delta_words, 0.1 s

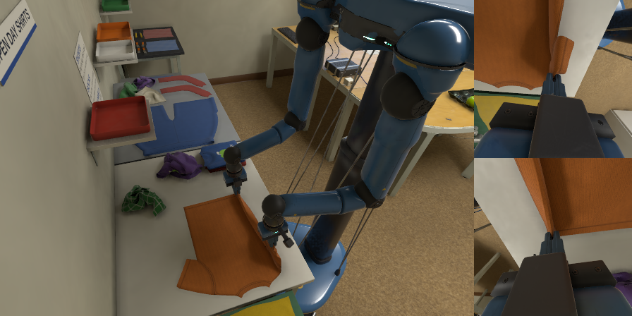R 26 974 829, 10 99 3, -94 10 -33, 4. L 156 920 540, 10 99 3, 94 -10 32, 4. Base. Camera 1023, 2 68 73, 100 -3 0

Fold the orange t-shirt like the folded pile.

R left 9 up 4 near 3 tipaway 1 tipright 2 open 1 L left 23 up 9 near 8 tipaway 1 tipright 2 close 4 B500500500
